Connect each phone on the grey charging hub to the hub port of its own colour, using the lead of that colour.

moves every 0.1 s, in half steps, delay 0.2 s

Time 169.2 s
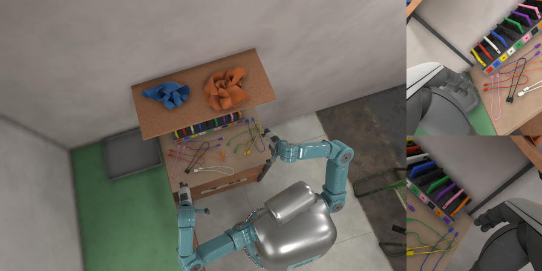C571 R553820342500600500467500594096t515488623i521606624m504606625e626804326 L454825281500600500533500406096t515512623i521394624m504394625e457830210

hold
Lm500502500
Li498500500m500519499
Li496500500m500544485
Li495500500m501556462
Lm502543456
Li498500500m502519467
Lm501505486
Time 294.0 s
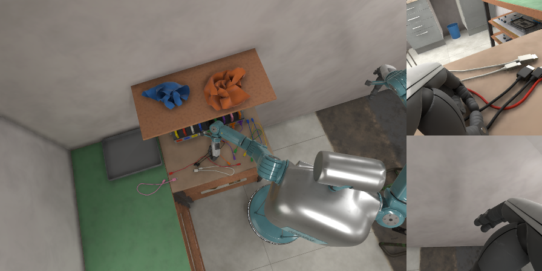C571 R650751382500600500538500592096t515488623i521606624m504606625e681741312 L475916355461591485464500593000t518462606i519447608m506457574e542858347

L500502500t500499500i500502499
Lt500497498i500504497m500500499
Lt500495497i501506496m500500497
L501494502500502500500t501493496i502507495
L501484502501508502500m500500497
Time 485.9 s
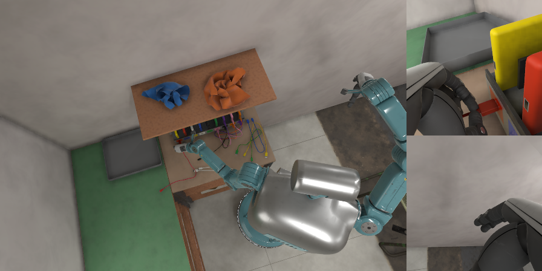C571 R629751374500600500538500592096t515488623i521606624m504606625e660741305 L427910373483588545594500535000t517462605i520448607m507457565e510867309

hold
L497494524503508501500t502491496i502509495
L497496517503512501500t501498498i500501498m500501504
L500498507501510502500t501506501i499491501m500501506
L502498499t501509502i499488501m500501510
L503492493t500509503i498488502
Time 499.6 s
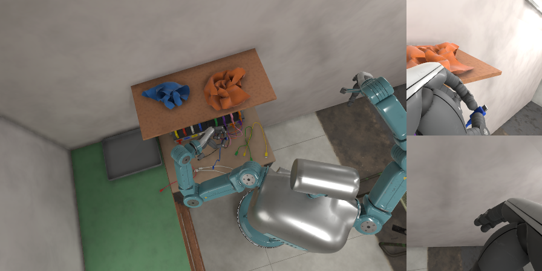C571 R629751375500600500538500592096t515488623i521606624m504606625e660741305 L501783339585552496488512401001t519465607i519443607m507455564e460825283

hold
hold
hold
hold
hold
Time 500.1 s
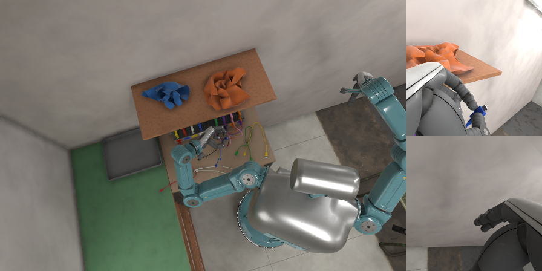C571 R629751375500600500538500592096t515488623i521606624m504606625e660741305 L501783339585552496488512401001t519465607i519443607m507455564e460825283

hold
hold
hold
hold
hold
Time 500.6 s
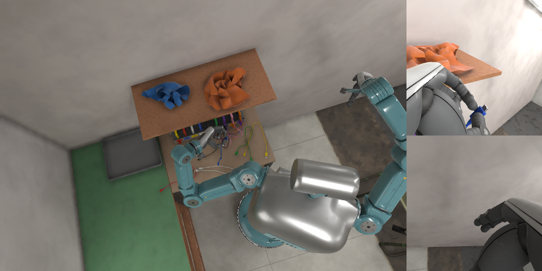C571 R629751375500600500538500592096t515488623i521606624m504606625e660741305 L501783339585552496488512401001t519465607i519443607m507455564e460825283

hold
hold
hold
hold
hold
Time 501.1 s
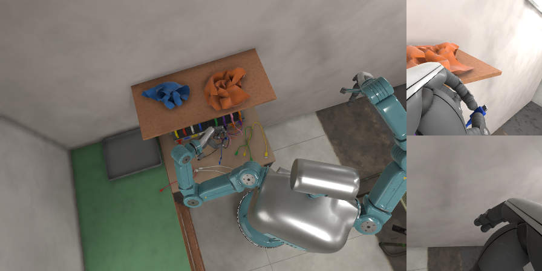C571 R629751375500600500538500592096t515488623i521606624m504606625e660741305 L501783339585552496488512401001t519465607i519443607m507455564e460825283

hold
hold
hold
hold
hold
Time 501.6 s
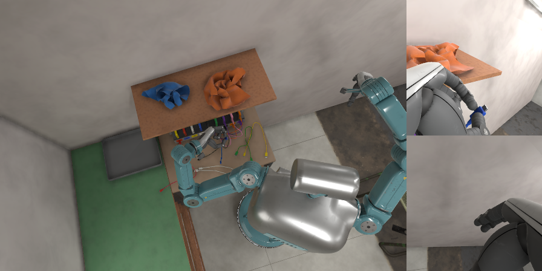C571 R629751375500600500538500592096t515488623i521606624m504606625e660741305 L501783339585552496488512401001t519465607i519443607m507455564e460825283

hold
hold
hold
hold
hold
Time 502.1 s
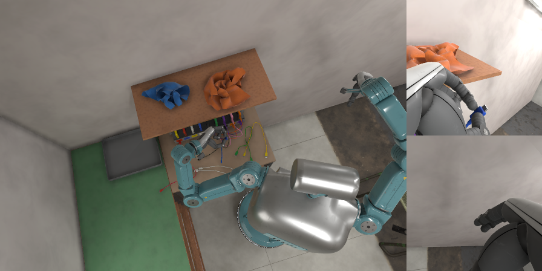C571 R629751375500600500538500592096t515488623i521606624m504606625e660741305 L501783339585552496488512401001t519465607i519443607m507455564e460825283

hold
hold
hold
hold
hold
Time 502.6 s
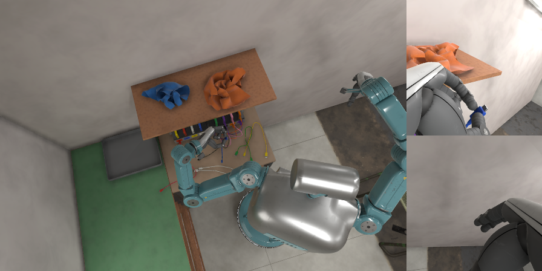C571 R629751375500600500538500592096t515488623i521606624m504606625e660741305 L501783339585552496488512401001t519465607i519443607m507455564e460825283

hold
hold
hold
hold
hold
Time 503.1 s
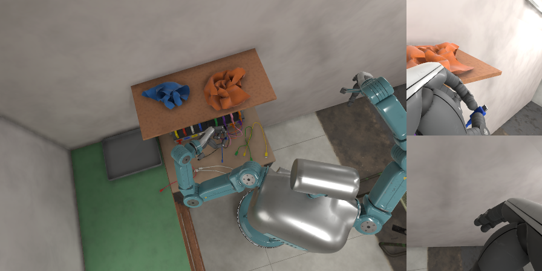C571 R629751375500600500538500592096t515488623i521606624m504606625e660741305 L501783339585552496488512401001t519465607i519443607m507455564e460825283

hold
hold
L479500497500492500500
L453500495499482498500
L426500494501470497500
L408502492501462497500
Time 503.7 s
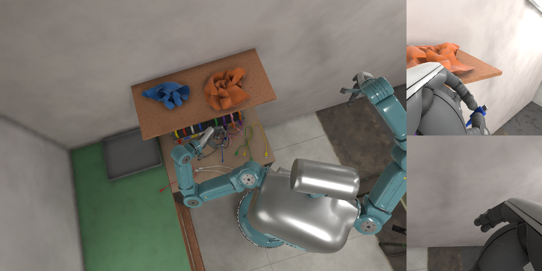C571 R629751375500600500538500592096t515488623i521606624m504606625e660741305 L500783339585552498490512401001t519465607i519443607m507455564e460825283

L401502492501458497500
L398500491501458497500t500495497i500504498
L396500493499458498500t500494497i500505498m500500499
L398504491500462500500t500493496
L398506491500466500500t500492496i501506497
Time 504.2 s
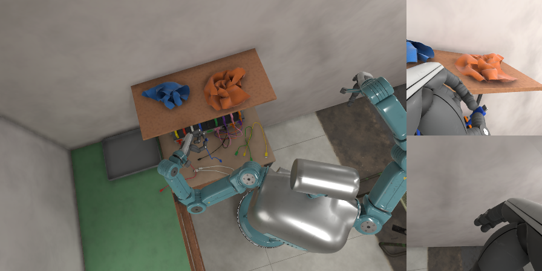C571 R629751375500600500538500592096t515488623i521606624m504606625e660741305 L476783338583549526523512403001t519465607i519443607m507455564e463826275

L398508491500468500500t500491495i501507496
L398508491500468500500t501491495i502508496
L400510490501468502500
L400514488499466503500
L402520484498462504500
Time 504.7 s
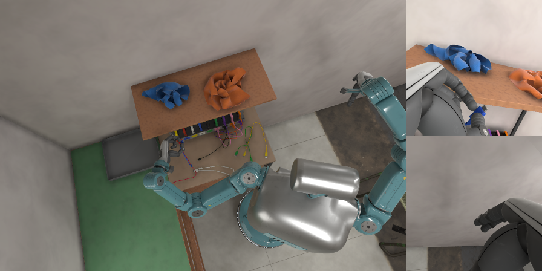C571 R629751375500600500538500592096t515488623i521606624m504606625e660741305 L449784337572549550552511415001t518465607i518442608m507455563e464823271

L405526477498458504500
L408532475498456504500
L414540476496460505500
L421552483493466507500
L430566489488474508500
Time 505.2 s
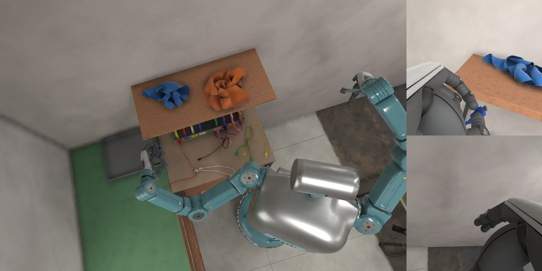C571 R629751375500600500538500592096t515488623i521606624m504606625e660741305 L420791332547551572579512440001t518465607i520443608m507455563e465822267

L439578495487480509500
L442584500487484509500
L444586499487484509500
L444586499486484507500
L447586500486484507500
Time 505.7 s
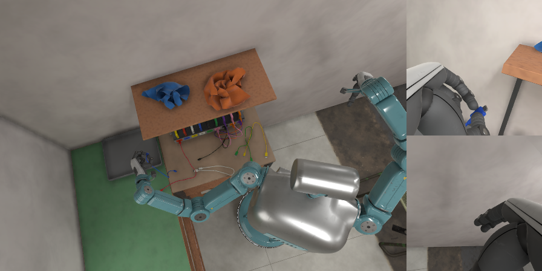C571 R629751375500600500538500592096t515488623i521606624m504606625e660741305 L404809330530560574588512455001t518465606i520443608m507455563e467825267

L459588503486486507500
L474592508484488508500
L492594513486488507500
L504596517486488507500t501492496
L509600518484488506500t501494497i500505497
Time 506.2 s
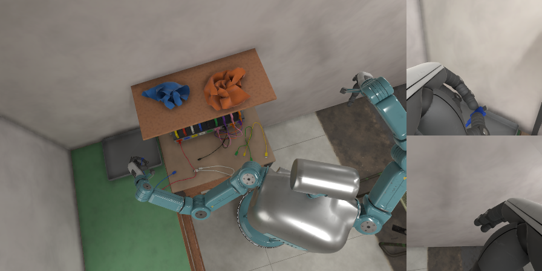C571 R629751375500600500538500592096t515488623i521606624m504606625e660741305 L391835330515572568593513465001t518465606i520443608m507455563e470833270

L512600518484490506500t501496498i500504498
L512598518486490504500
L511598519486490504500t500496498
L511600519486490504500m500500501
L513596523488490503500
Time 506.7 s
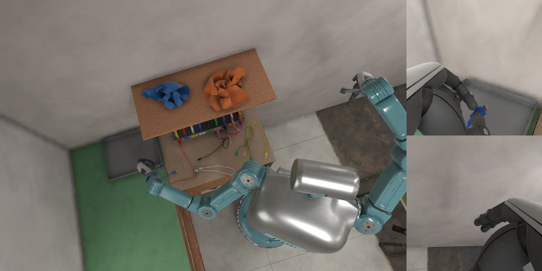C571 R629751375500600500538500592096t515488623i521606624m504606625e660741305 L393859334506580560595514472001t519465607i519443608m507455563e477843271

L519586528489490502500
L525576534494490502500
L529568536498490501500
L531564539500490500500
L531562542500490500500
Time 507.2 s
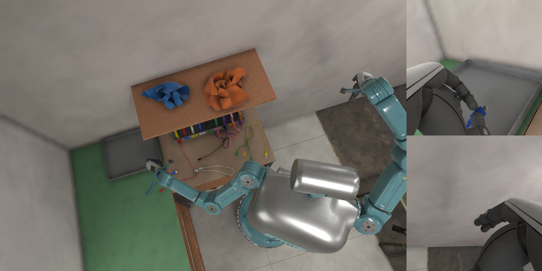C571 R629751375500600500538500592096t515488623i521606624m504606625e660741305 L397883341499586552597514479001t519465607i519443608m507455564e485852277

L532562544500490500500
L533564543500490500500
L532564541500490500500
L532562541500492500500
L527558537500492500500
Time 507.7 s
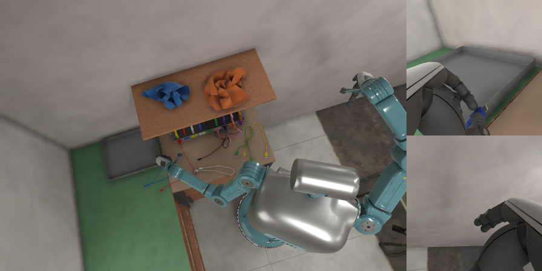C571 R629751375500600500538500592096t515488623i521606624m504606625e660741305 L406900352494586551598514488001t519465607i519443608m507455564e495861288

L521548527500494500500
L513540515500496500500
L506528506
L501518502
L499508498
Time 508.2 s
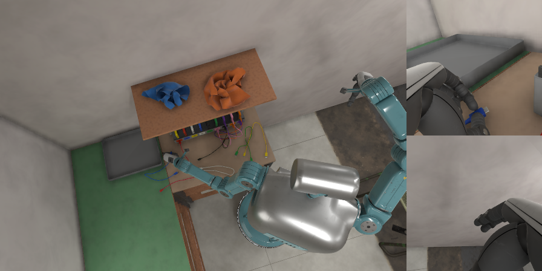C571 R629751375500600500538500592096t515488623i521606624m504606625e660741305 L412913360491586551599514494001t519465607i519443608m507455564e502865298

L499506498i500505497
hold
Lt501495498m500500499
Lt501493497i501506496
L500500500i502507496
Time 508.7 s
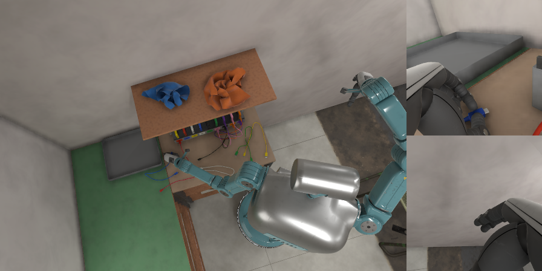C571 R629751375500600500538500592096t515488623i521606624m504606625e660741305 L412915360491586551599514494001t519465606i518442608m507455564e502865298

hold
Li501507496
hold
hold
Lt500496498i501504498
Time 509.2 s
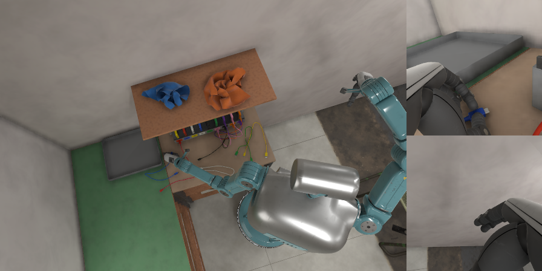C571 R629751375500600500538500592096t515488623i521606624m504606625e660741305 L412915360491586551599514494001t519465607i519443608m507455563e502865298

Lt500499500i501500500
Lt500501500i500499500
Lt500502500i500498500
Lt500503500i500497500
Lt500504500i500497500
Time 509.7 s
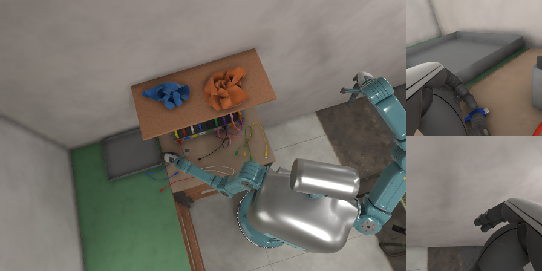C571 R629751375500600500538500592096t515488623i521606624m504606625e660741305 L412915360491586551599514494001t519465607i519442608m507455563e502865298

Lt500502500i500497500
Li500497500m500501504
L501496497t499500500i499498500m500501506
L502490492
L502482484m500500506
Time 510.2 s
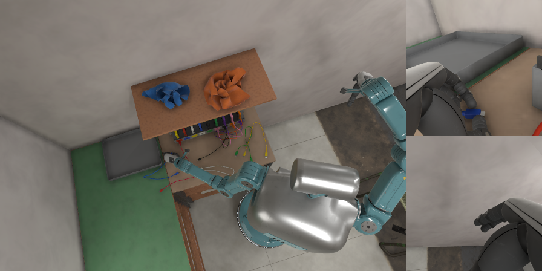C571 R629751375500600500538500592096t515488623i521606624m504606625e660741305 L412916360491586551599514494007t519469607i519438608m507456563e502865298

L504472481m499500506
L504466481
L503470483
L502480489m500500501
hold
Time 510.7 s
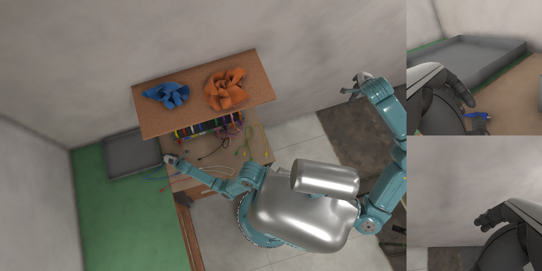C571 R629751375500600500538500592096t515488623i521606624m504606625e660741305 L413909356491586551599514494007t518469607i518437608m506457573e504865294

hold
hold
L500500500
hold
hold
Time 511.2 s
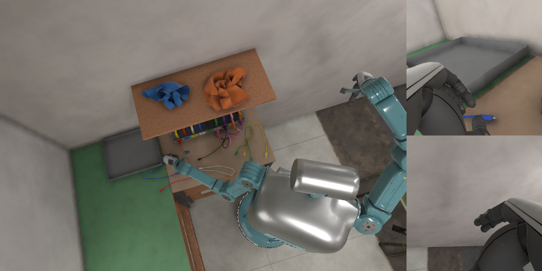C571 R629751375500600500538500592096t515488623i521606624m504606625e660741305 L413907355491586551599514494007t518469607i518437608m506457574e504865293

hold
hold
hold
hold
hold
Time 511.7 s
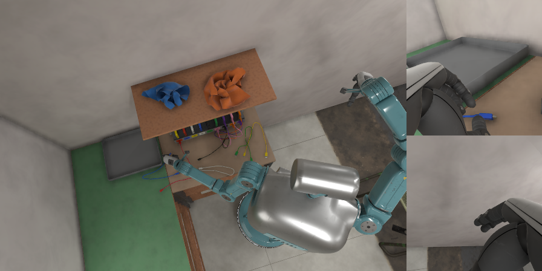C571 R629751375500600500538500592096t515488623i521606624m504606625e660741305 L413907355491586551599514494007t518469607i518437608m506457574e504865293

hold
hold
hold
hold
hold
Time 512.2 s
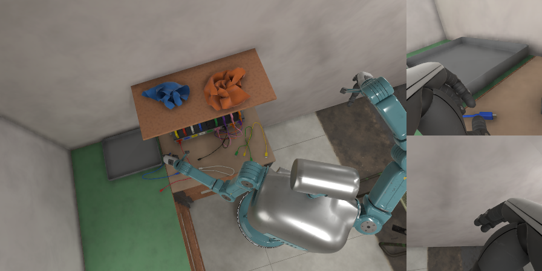C571 R629751375500600500538500592096t515488623i521606624m504606625e660741305 L413907355491586551599514494007t518469607i518437608m506457574e504865293

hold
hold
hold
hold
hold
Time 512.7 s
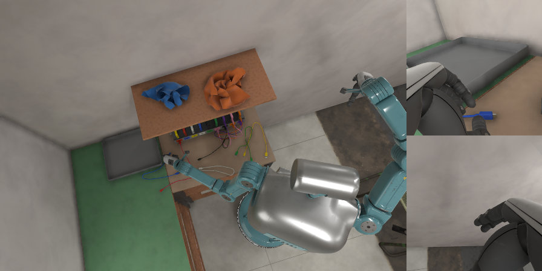C571 R629751375500600500538500592096t515488623i521606624m504606625e660741305 L413907355491586551599514494007t518469607i518437608m506457574e504865293

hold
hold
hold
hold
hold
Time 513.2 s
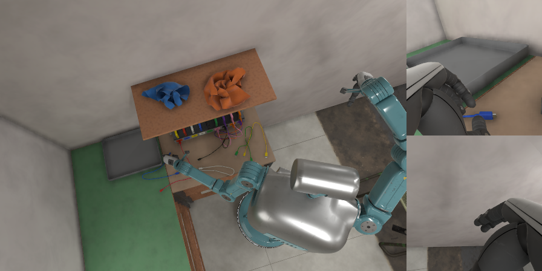C571 R629751375500600500538500592096t515488623i521606624m504606625e660741305 L413907355491586551599514494007t518469607i518437608m506457574e504865293

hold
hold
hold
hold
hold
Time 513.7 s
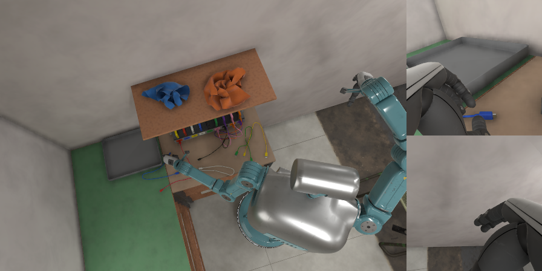C571 R629751375500600500538500592096t515488623i521606624m504606625e660741305 L413907355491586551599514494007t518469607i518437608m506457574e504865293

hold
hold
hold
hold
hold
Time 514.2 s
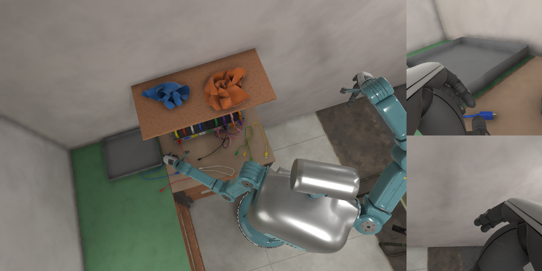C571 R629751375500600500538500592096t515488623i521606624m504606625e660741305 L413907355491586551599514494007t518469607i518437608m506457574e504865293

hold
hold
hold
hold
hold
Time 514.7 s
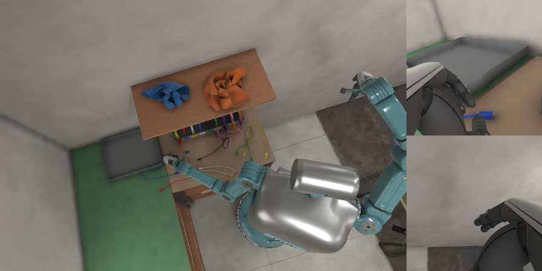C571 R629751375500600500538500592096t515488623i521606624m504606625e660741305 L413907355491586551599514494007t518469607i518437608m506457574e504865293

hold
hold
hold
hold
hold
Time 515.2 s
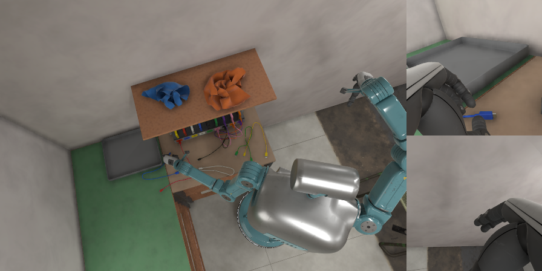C571 R629751375500600500538500592096t515488623i521606624m504606625e660741305 L413907355491586551599514494007t518469607i518437608m506457574e504865293

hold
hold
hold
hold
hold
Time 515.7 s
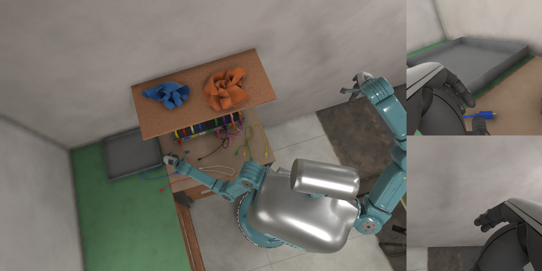C571 R629751375500600500538500592096t515488623i521606624m504606625e660741305 L413907355491586551599514494007t518469607i518437608m506457574e504865293

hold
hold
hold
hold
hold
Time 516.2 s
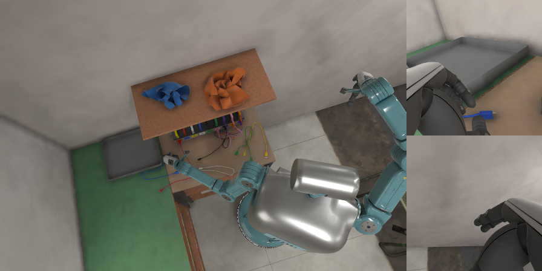C571 R629751375500600500538500592096t515488623i521606624m504606625e660741305 L413907355491586551599514494007t518469607i518437608m506457574e504865293

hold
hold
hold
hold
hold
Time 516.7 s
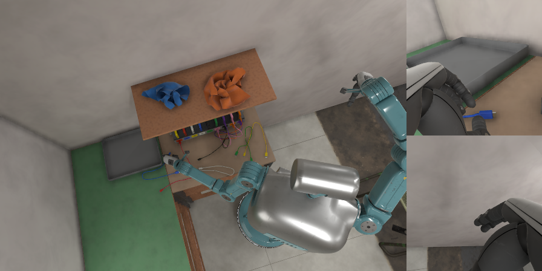C571 R629751375500600500538500592096t515488623i521606624m504606625e660741305 L413907355491586551599514494007t518469607i518437608m506457574e504865293

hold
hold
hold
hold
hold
